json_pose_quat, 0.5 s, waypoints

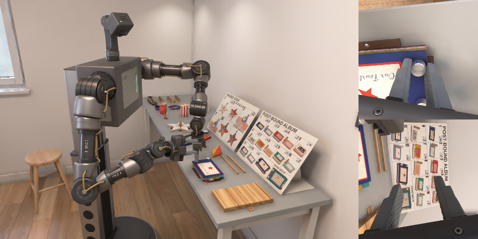R 462 -88 196, 72 68 -16, 5 18 98, 43. L 458 76 44, 0 0 -100, -15 99 0, 19. Base. Camera 586 -1193 731, -16 93 -34, 98 18 1
{"right": {"position": [0.462, -0.088, 0.196], "rotation": [0.287, 0.267, 0.712, 0.582], "gripper": 0.043}, "left": {"position": [0.458, 0.076, 0.044], "rotation": [0.001, -0.076, 0.997, 0.002], "gripper": 0.019}, "base": [0.000, 0.000, 0.000]}

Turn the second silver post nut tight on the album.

{"left": {"position": [0.457, 0.076, 0.044], "rotation": [0.000, -0.062, 0.998, 0.001], "gripper": 0.034}}
